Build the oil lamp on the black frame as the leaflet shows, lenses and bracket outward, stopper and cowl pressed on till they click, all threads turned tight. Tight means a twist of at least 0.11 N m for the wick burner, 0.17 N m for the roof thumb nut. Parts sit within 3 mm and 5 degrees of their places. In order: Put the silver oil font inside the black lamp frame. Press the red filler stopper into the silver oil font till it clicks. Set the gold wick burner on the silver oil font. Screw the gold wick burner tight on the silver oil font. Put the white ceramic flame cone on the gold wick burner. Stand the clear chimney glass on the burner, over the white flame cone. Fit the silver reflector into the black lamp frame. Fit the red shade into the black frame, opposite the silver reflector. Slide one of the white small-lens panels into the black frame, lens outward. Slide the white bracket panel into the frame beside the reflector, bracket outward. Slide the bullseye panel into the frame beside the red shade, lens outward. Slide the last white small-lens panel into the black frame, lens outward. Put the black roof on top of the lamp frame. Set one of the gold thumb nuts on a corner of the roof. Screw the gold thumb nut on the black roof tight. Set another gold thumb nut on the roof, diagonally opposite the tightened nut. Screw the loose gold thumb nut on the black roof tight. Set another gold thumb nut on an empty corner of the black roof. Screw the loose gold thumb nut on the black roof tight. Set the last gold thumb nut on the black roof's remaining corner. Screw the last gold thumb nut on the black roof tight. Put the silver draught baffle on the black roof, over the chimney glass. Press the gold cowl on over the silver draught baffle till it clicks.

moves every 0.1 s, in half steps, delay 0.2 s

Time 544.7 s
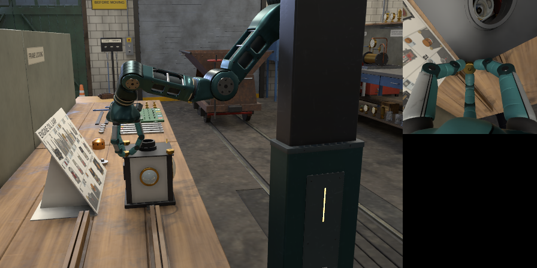C514 R440584543500600499542499409019t500482651i515509651m484509651e509532550

R499498502501610498500
R499498502501568498500
R499496502501524498500
R501496503500504500500
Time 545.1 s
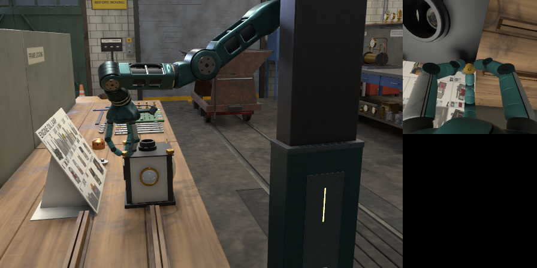C514 R440584543501600500470500405019t500482651i515509651m485509651e497517547

hold
hold
R499498502500496500500t500509496i489493494m512492493
R500500500500490500500t500503499i496498498m504497498
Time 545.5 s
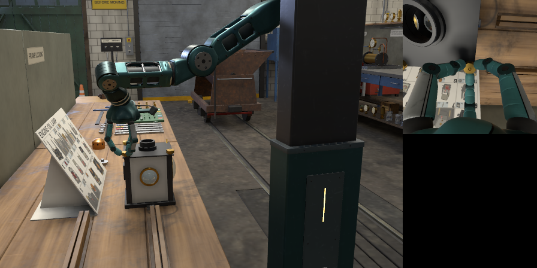C514 R440584543500600500469500405019t500482651i515509651m484509651e496517547

R500500500500486500500t500499500i501500500m499500500
R499498502499476502500t500499500m499501500
R500500500497440501500t500499500i501501500m499501500
R501502498498402499500
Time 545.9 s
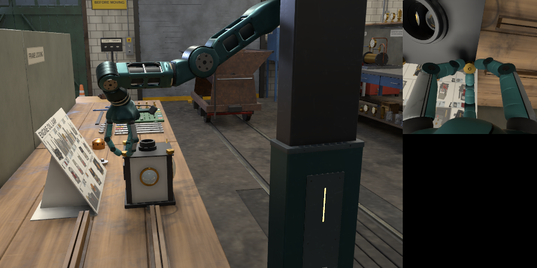C514 R439583543500600500486500401023t500480651i517510652m483510652e498519547

R502502501500386500500
R502500501499382502500t500500499
R502500501499382502500
R502500501499382502500
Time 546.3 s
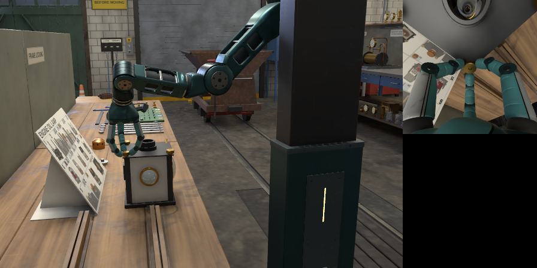C514 R440584543501600499557499418024t500480651i518510651m482510652e511534551

R501500503499384502500
R501500503499392502500
R499500502499432502500
hold
